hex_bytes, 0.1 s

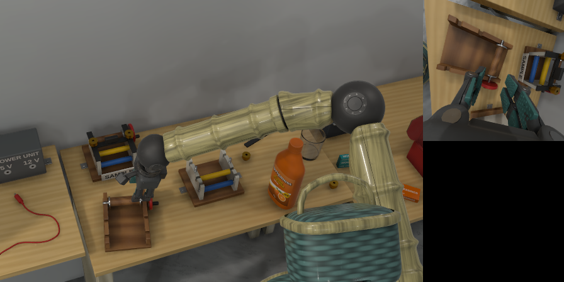R -97 1232 957, -19 95 26, -19 -29 94, 43. Camera 1356, 6 73 68, 100 -8 0

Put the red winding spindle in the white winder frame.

8547F48917E67FE8179D7
